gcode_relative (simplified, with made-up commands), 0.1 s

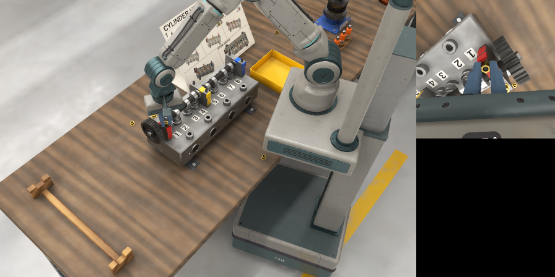R 480 300 205, 0 0 -100, 78 63 0, 12. Base. Camera 25 1101 1312, 22 -57 -80, -93 -36 0

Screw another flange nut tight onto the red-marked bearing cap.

G91 G1 X0.9 Y0.5 Z-0.2 A-0.1 B-0.1 C-11.9 S6.1
